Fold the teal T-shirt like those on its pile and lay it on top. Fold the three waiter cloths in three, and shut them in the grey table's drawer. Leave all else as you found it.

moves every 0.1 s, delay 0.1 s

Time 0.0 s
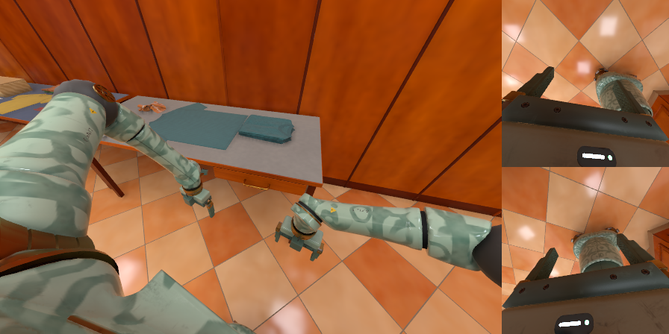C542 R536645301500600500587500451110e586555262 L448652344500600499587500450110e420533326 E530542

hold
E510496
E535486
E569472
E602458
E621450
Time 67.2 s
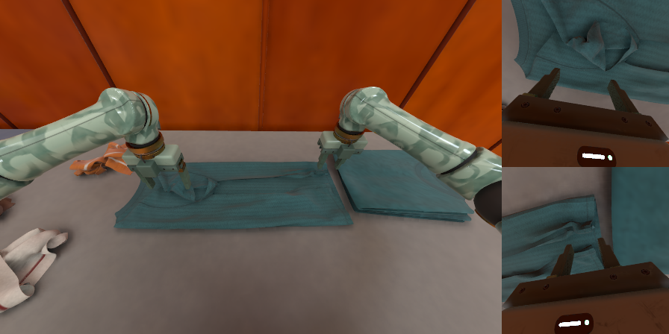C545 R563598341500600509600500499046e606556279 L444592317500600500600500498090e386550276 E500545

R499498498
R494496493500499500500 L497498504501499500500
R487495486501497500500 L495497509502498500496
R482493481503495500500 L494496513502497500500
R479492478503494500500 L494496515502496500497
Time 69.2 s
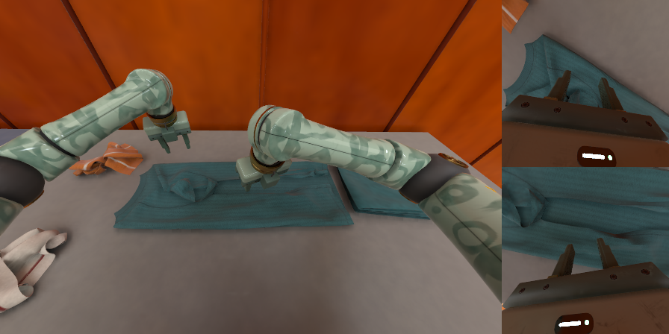C545 R498590316486595529590500543043e576557293 L441589356490596525592500539048e402551287 E500545

R461502499503494502497e468507503 L511504517506493502495
R465503500502494502500e471507501 L511504516505493503500
R468501500502495502500e473506500 L511503514505493502497
R473501499502496501500e476506499 L510502512504494502500
R477501499502497501500 L507502510504495502500
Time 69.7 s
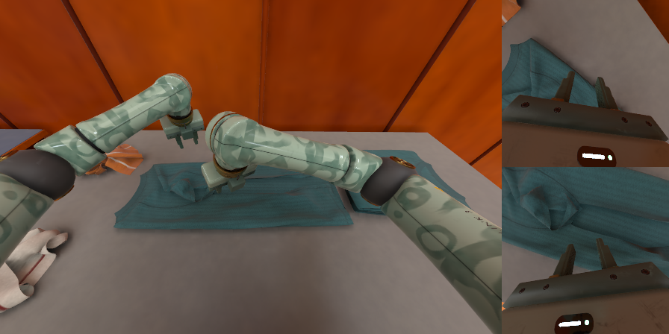C545 R479591316481593531586500552040e560560294 L446591365482593531586500551040e412552291 E500545

R486501500 L505501506
R495500499
hold
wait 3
L500499499
R501499500
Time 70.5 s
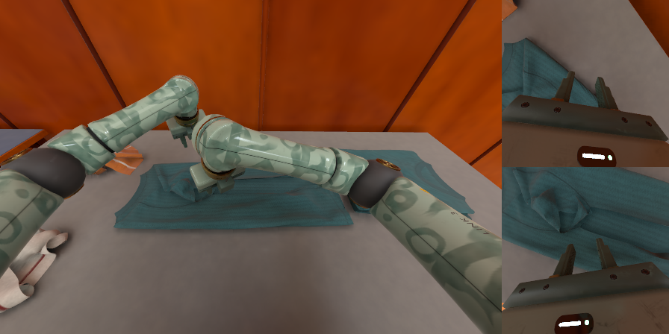C545 R477591316480593532585500552040e557561294 L447592366481593533585500552040e414552292 E500545

hold
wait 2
B500499497
L500499499 B500497487
B499495472
B498492457
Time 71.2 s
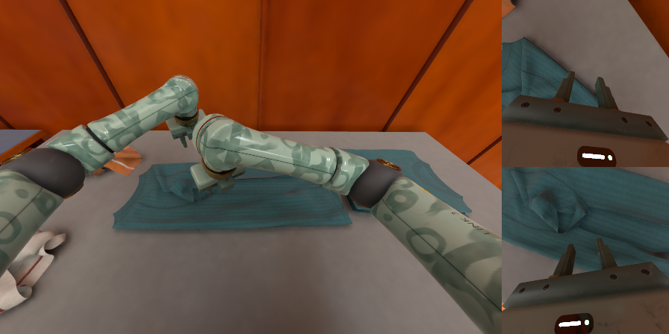C545 R477591316481593532585500552040e560560293 L447592366481593533585499552040e416552293 E500545

B498489445
L501498499 B498487436
B497485429
B496485424
B496485423
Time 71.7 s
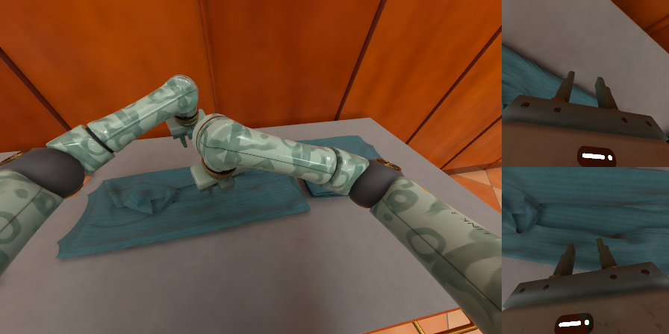C545 R477591316481593532585500552040e561560292 L447591366481593532585500552040e417552294 E500545

B497485425
B498486431
B498488440
B498490451
B498493464
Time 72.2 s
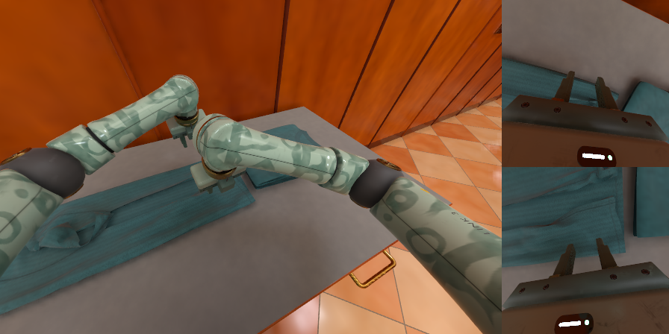C545 R477591316480593532585500552040e559560293 L447591366480593532585500552040e415552293 E500545

B499496479
hold
hold
hold
hold
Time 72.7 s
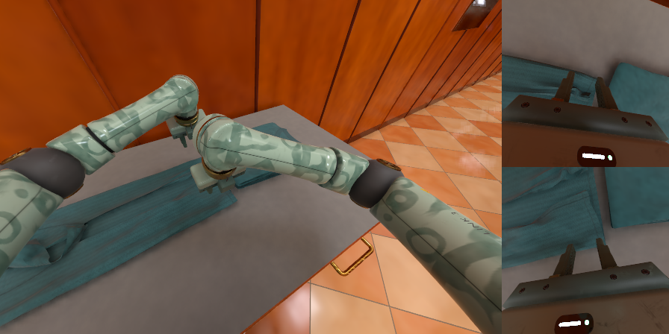C545 R477591316480593532585500552040e558560294 L447591366481593532585500552040e414552292 E500545

hold
hold
R501503501 L501503500
R502507502500501500503 L503507501500501500503
R504511504 L504511502
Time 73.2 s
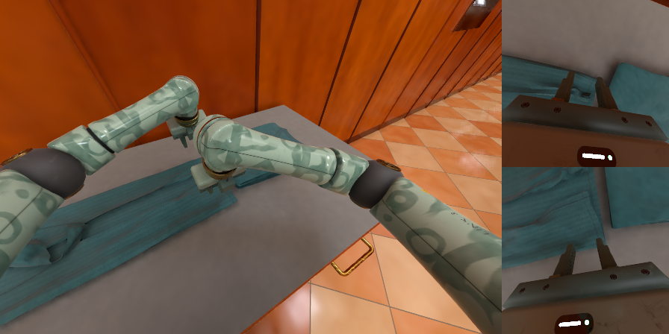C545 R478593317481593532586500552040e558562294 L448593366481593533586500551043e414553292 E500545

R504513505501502500500 L504513502500501500500
R504516504 L504515502500502500500
R503517503500502500500 L505517502
R503518503 L504518502500501500500
R502519503 L503518501500501500500
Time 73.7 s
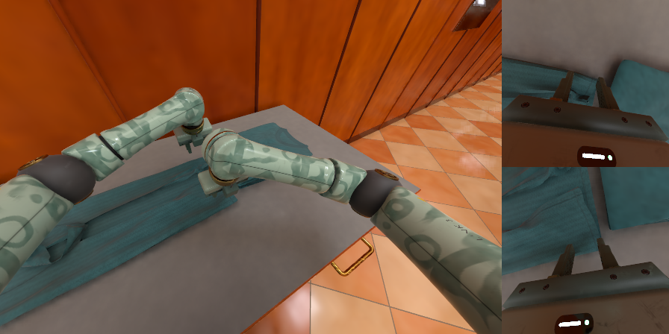C545 R479601319482593532587500549043e559567292 L450601367482593533587500550043e417557292 E500545

R502519502 L501518500
R501518500 L500517500
R500516499 L500517499
R500515499 L501515499
R500513499 L500512499
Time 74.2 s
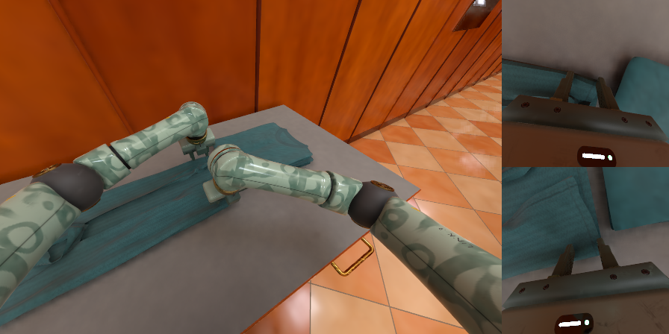C545 R480611319482593532587500549043e560573289 L450610368482593533587500549043e418561291 E500545

R500510500 L500510500
R500505500
L500502499
hold
hold
R500502500500500500496 L500502500500500500496
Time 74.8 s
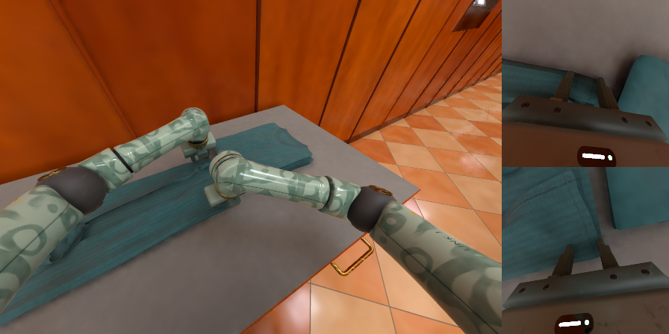C545 R480613320481593533587500549043e560574289 L450613368482593533587500549043e418562291 E500545

hold
hold
hold
R500502499500501500495 L500502499499500499495
hold
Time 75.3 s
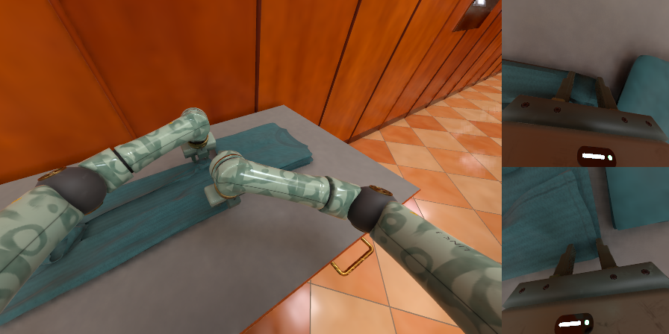C545 R480613320481593533587500549034e560574289 L450613368482593533587500549034e418562291 E500545

L499502500500500500500
hold
R499502500500500499495 L500502499500500500495
hold
R500502500 L500502500
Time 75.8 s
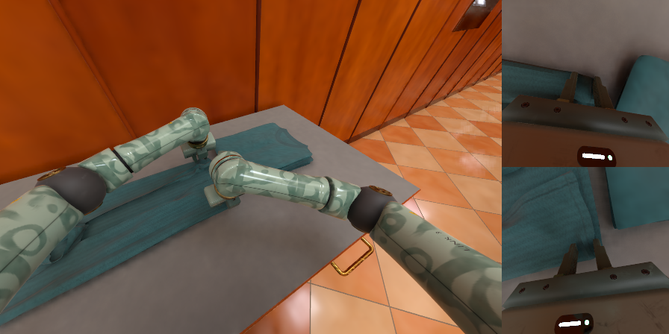C545 R479613320482593533587499549029e560574289 L450613368481592533587500549029e418562291 E500545

R500502500499500500500
R500502500499500500495 L500502500500500499495
hold
R500502500
L500502500
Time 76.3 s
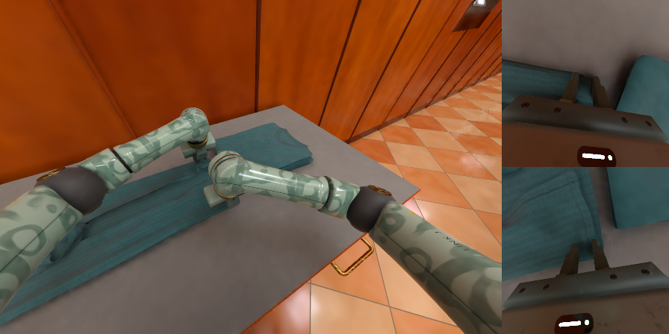C545 R479613319482593533587500549024e560574289 L450613368482593533587500549025e417562291 E500545

R500502500500500500495 L500502499500500500494
hold
L500502500
hold
R500502500500500499494 L500502500499500499495
hold
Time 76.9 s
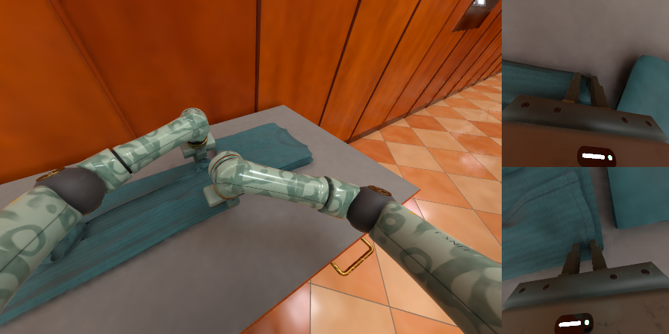C545 R479613319481593533587500549014e560574289 L449613368481592533587500549015e417562291 E500545

hold
R500502500500500500500 L500501500500500500500
R500502500500500500496 L500502500500500500495
hold
hold
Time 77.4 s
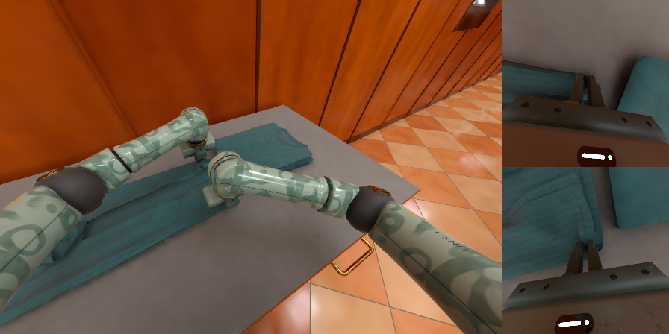C545 R479613319481593533587500549010e560574289 L449613368481593533587500549010e417562291 E500545

hold
R501502500500500500497
R501502500500500500495
R501502500500500500505
R500502500
hold
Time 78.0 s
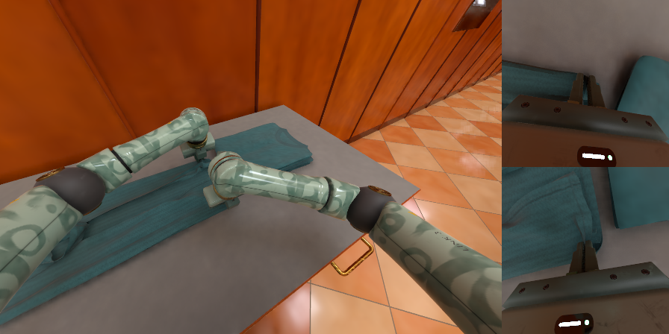C545 R479613319481592533587500549010e560574289 L449613368481593533587500549010e417562291 E500545

hold
R500502500499500499497 L500502500500500500497
hold
L500502499
R500502500500500500500
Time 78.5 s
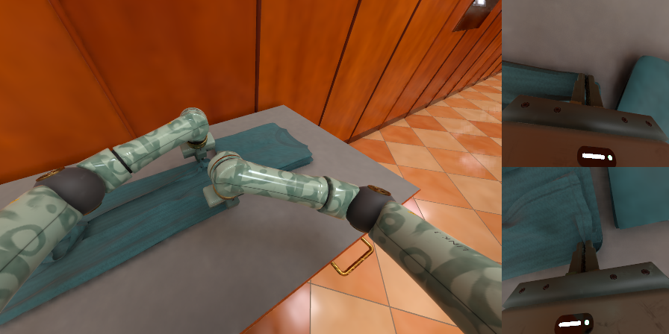C545 R479613319482593533587500549004e559574289 L449613367481593533587500549005e417562291 E500545

hold
L500502500
R500502500500500500495
hold
R499502500
hold
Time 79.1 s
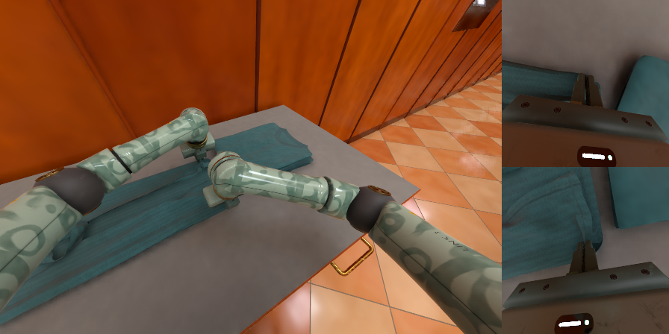C545 R479613319482593533587500549002e559574289 L449613367481593533587500549005e417562291 E500545

hold
hold
hold
hold
hold
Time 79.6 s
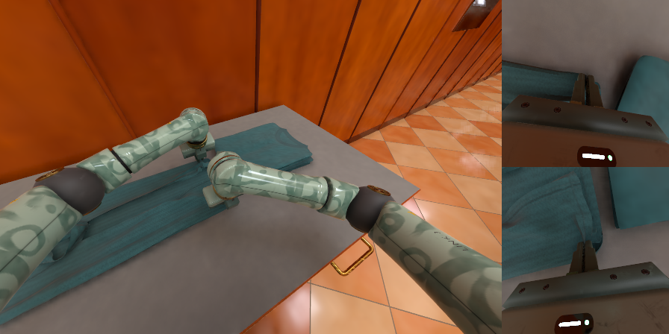C545 R479613319482593533587500549002e559574289 L449613367481593533587500549005e417562291 E500545

hold
hold
hold
hold
hold
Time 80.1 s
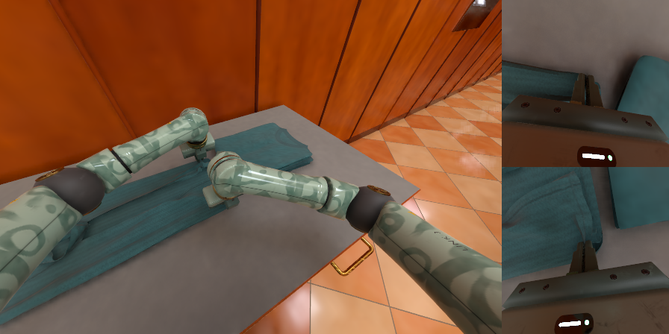C545 R479613319482593533587500549002e559574289 L449613367481593533587500549005e417562291 E500545

hold
hold
hold
hold
hold
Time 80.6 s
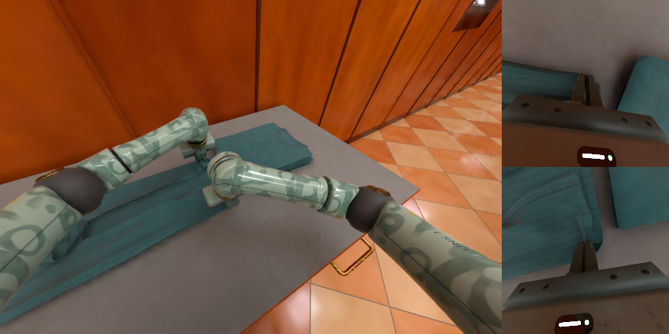C545 R479613319482593533587500549002e559574289 L449613367481593533587500549005e417562291 E500545

hold
hold
hold
hold
hold
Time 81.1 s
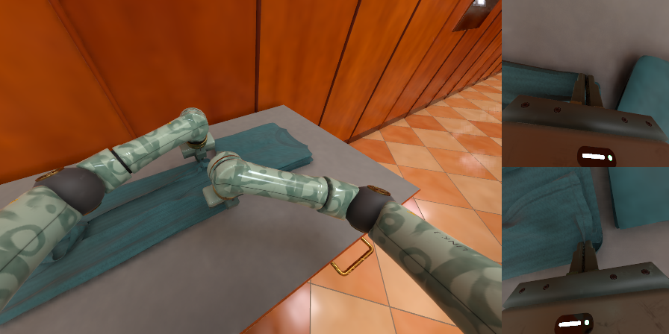C545 R479613319482593533587500549002e559574289 L449613367481593533587500549005e417562291 E500545

hold
hold
hold
hold
hold
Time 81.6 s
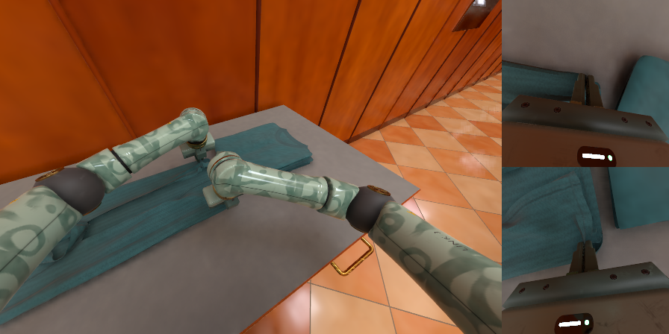C545 R479613319482593533587500549002e559574289 L449613367481593533587500549005e417562291 E500545

hold
hold
hold
hold
hold
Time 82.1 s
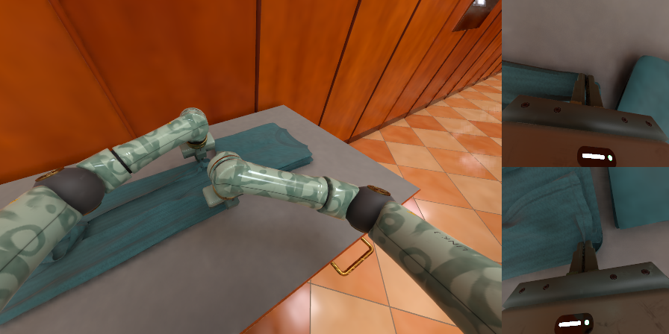C545 R479613319482593533587500549002e559574289 L449613367481593533587500549005e417562291 E500545

hold
hold
hold
hold
hold
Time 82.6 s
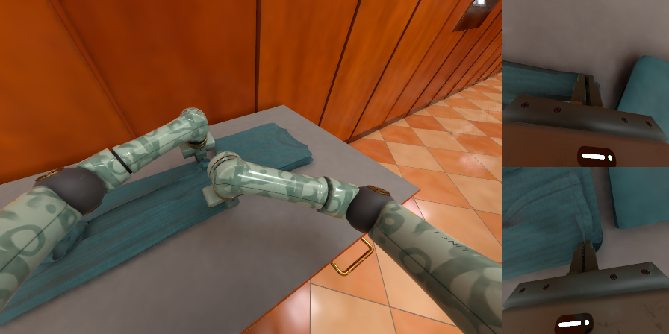C545 R479613319482593533587500549002e559574289 L449613367481593533587500549005e417562291 E500545

hold
hold
hold
hold
hold
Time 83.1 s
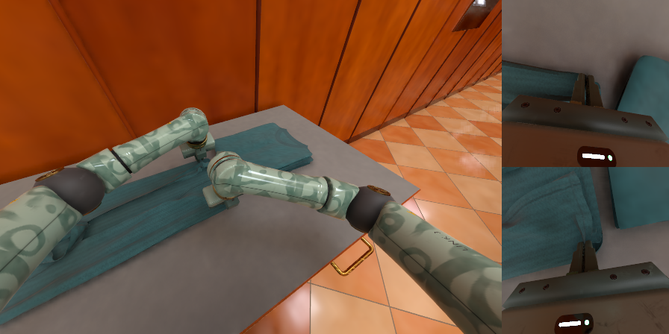C545 R479613319482593533587500549002e559574289 L449613367481593533587500549005e417562291 E500545

hold
hold
hold
hold
hold
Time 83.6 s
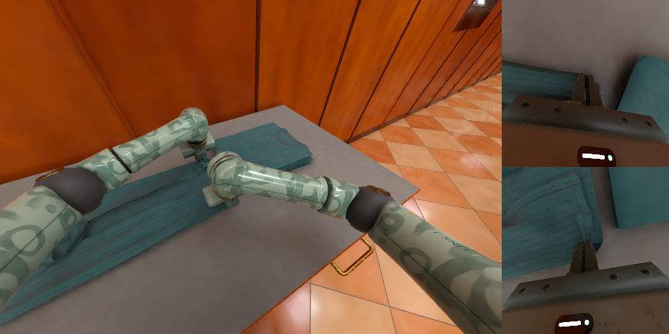C545 R479613319482593533587500549002e559574289 L449613367481593533587500549005e417562291 E500545

hold
hold
hold
hold
hold
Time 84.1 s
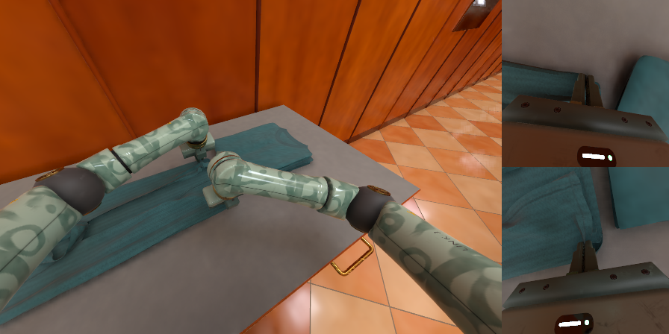C545 R479613319482593533587500549002e559574289 L449613367481593533587500549005e417562291 E500545

R500497500 L500497499
R499493500 L499493499
R499488500 L499488500501500500500
R499485500501500500500 L500485500
R499483500501500501500 L499483501501500500495
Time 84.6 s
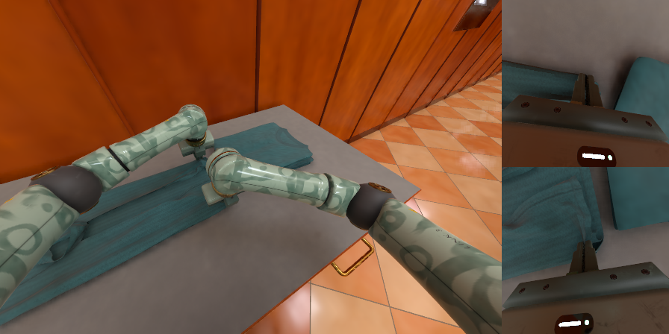C545 R479609319481593533587500549002e559572290 L449609367481592534587500549004e416561291 E500545

R499483501 L499482501
R499481501501500501500 L499481501501500500500
R498479501 L498479502501500501500
R498478501501500500500 L497479502501500501500
R498478503501500500500 L498478503501500501500
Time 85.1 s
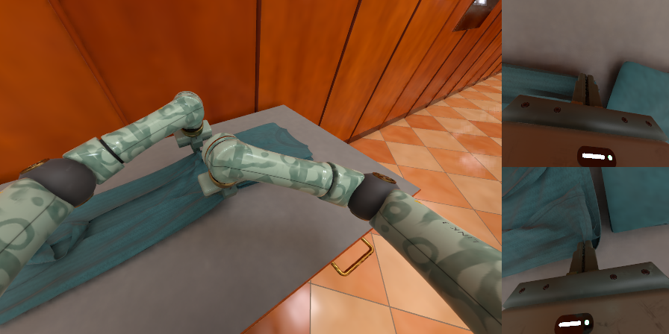C545 R478599320480592535587500549002e559566292 L448599368481592535587500549003e415556292 E500545

R497477504502500501500e495490503 L497477503502500501500
R496477504502500501500 L497476504502500501500
R495476505502500501500 L495476506502500501500
R495476507502500501500 L495476507502500501500
R495476508503500502500 L495476508502500501500
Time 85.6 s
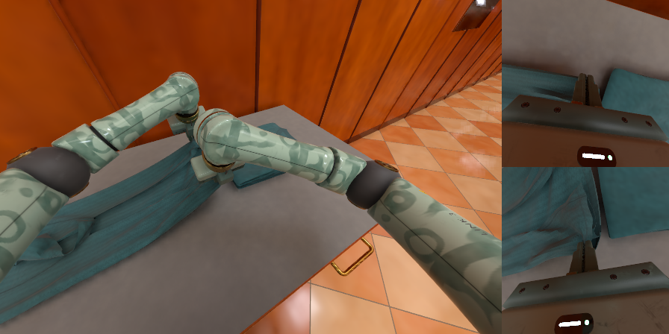C545 R476587323479590538587500549002e556559294 L446587371479590538587500549003e416551293 E500545

R494477508 L495476508503500501500
R494477508502500501500 L495476508503500502500
R495477508502500501500 L495477508
R496477507503500501500 L496477508502500501500
R496478507503500501500 L497478507502500501500
